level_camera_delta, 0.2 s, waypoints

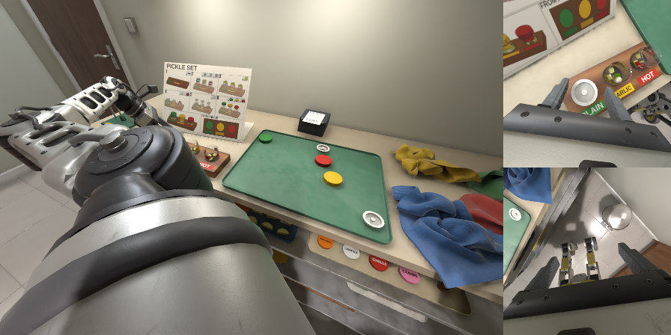R 367 125 -69, 0 100 0, 46 0 -89, 110. L -307 347 591, 52 82 25, 43 0 -90, 66. Base. Head 63 42. Camera 440, 0 67 75, 100 0 0

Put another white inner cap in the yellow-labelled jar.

R500500500 L536489500500499501500 B500500500 E499500
